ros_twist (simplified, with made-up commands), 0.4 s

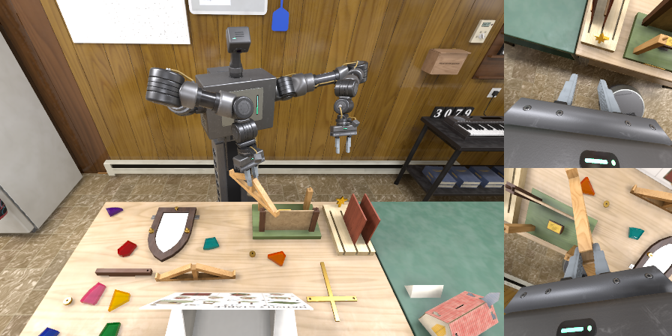R 508 -104 279, 23 7 -97, 28 -96 -1, 20. L 438 399 254, 41 -8 -91, -32 -94 -6, 39. Base. Camera 1131 -379 882, -72 31 -62, 39 92 1

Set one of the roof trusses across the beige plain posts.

right_twist: {linear: {x: -0.019, y: 0.147, z: 0.110}, angular: {x: 0.01, y: -0.01, z: 0.97}}
right_gripper: {position: 0.000}
left_twist: {linear: {x: 0.000, y: 0.000, z: 0.000}, angular: {x: 0.00, y: 0.00, z: 0.00}}
left_gripper: {position: 0.039}
cmd_vel: {linear: {x: 0.000, y: 0.000}, angular: {z: 0.000}}
